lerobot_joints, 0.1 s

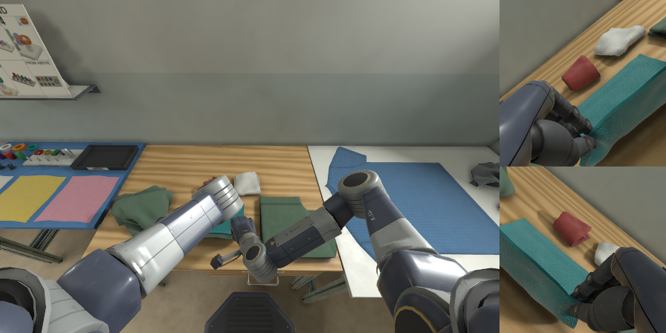R joints 10 62 -129 104 -3 -75 120, 358 55 228, 16 18 -97, 95 25 20, 0, tips 15 40 125, 22 51 126, 3 50 125, -12 47 122, -28 49 109. L joints -27 64 138 111 -7 -99 -127, 360 250 229, 16 -18 -97, -95 25 -20, 0, tips 17 -40 124, 22 -51 126, 2 -47 125, -13 -47 122, -28 -49 109. Torso joints 688. Base. Head 0 49. Camera 112 0 886, 66 0 -75, 0 -100 0
{"right_j1.pos": 10.5, "right_j2.pos": 61.9, "right_j3.pos": -128.8, "right_j4.pos": 104.4, "right_j5.pos": -2.9, "right_j6.pos": -74.6, "right_j7.pos": 119.7, "right_grip.pos": 0, "right_thumb_x.pos": 15.4, "right_thumb_y.pos": 40.1, "right_thumb_z.pos": 125.2, "right_index_x.pos": 22.0, "right_index_y.pos": 50.7, "right_index_z.pos": 125.8, "right_middle_x.pos": 3.4, "right_middle_y.pos": 49.9, "right_middle_z.pos": 124.9, "right_ring_x.pos": -12.4, "right_ring_y.pos": 46.6, "right_ring_z.pos": 121.8, "right_little_x.pos": -27.6, "right_little_y.pos": 48.9, "right_little_z.pos": 109.2, "left_j1.pos": -26.7, "left_j2.pos": 63.7, "left_j3.pos": 137.5, "left_j4.pos": 111.4, "left_j5.pos": -7.5, "left_j6.pos": -98.7, "left_j7.pos": -127.5, "left_grip.pos": 0, "left_thumb_x.pos": 16.6, "left_thumb_y.pos": -40.5, "left_thumb_z.pos": 124.4, "left_index_x.pos": 21.6, "left_index_y.pos": -51.3, "left_index_z.pos": 126.0, "left_middle_x.pos": 2.3, "left_middle_y.pos": -46.7, "left_middle_z.pos": 125.3, "left_ring_x.pos": -12.6, "left_ring_y.pos": -46.9, "left_ring_z.pos": 121.8, "left_little_x.pos": -27.9, "left_little_y.pos": -48.7, "left_little_z.pos": 109.3, "t1.pos": 688.0, "forward.pos": 0.0, "left.pos": 0.0, "turn_left.pos": 0.0, "pan.pos": 0.1, "tilt.pos": 48.8}

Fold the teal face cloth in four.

{"right_j1.pos": 11.1, "right_j2.pos": 63.0, "right_j3.pos": -127.5, "right_j4.pos": 103.7, "right_j5.pos": 0.0, "right_j6.pos": -72.2, "right_j7.pos": 118.3, "right_grip.pos": 0, "right_thumb_x.pos": 19.6, "right_thumb_y.pos": 77.5, "right_thumb_z.pos": 105.5, "right_index_x.pos": 18.5, "right_index_y.pos": 28.9, "right_index_z.pos": 115.1, "right_middle_x.pos": 4.9, "right_middle_y.pos": 41.0, "right_middle_z.pos": 119.9, "right_ring_x.pos": -12.4, "right_ring_y.pos": 47.3, "right_ring_z.pos": 121.8, "right_little_x.pos": -27.5, "right_little_y.pos": 49.2, "right_little_z.pos": 109.2, "left_j1.pos": -27.5, "left_j2.pos": 65.5, "left_j3.pos": 136.0, "left_j4.pos": 110.8, "left_j5.pos": -9.9, "left_j6.pos": -95.7, "left_j7.pos": -125.5, "left_grip.pos": 0, "left_thumb_x.pos": 20.3, "left_thumb_y.pos": -75.2, "left_thumb_z.pos": 105.0, "left_index_x.pos": 18.4, "left_index_y.pos": -27.8, "left_index_z.pos": 114.4, "left_middle_x.pos": 5.4, "left_middle_y.pos": -37.0, "left_middle_z.pos": 119.5, "left_ring_x.pos": -12.6, "left_ring_y.pos": -47.7, "left_ring_z.pos": 121.8, "left_little_x.pos": -27.9, "left_little_y.pos": -49.4, "left_little_z.pos": 109.3, "t1.pos": 687.6, "forward.pos": 0.0, "left.pos": 0.1, "turn_left.pos": 0.0, "pan.pos": 0.0, "tilt.pos": 48.8}
